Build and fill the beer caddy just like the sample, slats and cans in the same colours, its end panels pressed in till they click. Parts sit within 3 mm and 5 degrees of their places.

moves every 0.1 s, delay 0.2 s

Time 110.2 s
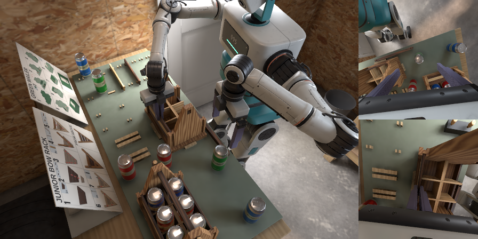C551 R479718424500600499588500548007e490634497 L538677376500600500532500405128e599633339

hold
hold
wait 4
R499488500
R498475502
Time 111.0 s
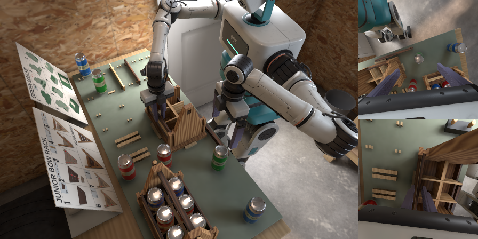C551 R479719424500600499588500548024e490634497 L538677376500600500532500405128e599633339

R491467513
R483465524
R476468532
R474474537
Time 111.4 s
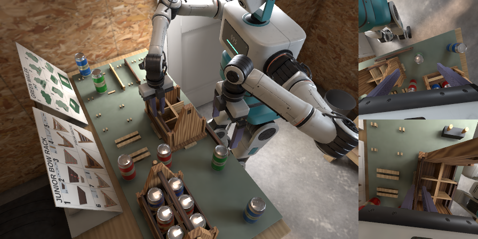C551 R477709427500600499588501548024e490629500 L538677376500600500532500405128e599633339

R472479539
R470485541
R469493542
R469501543
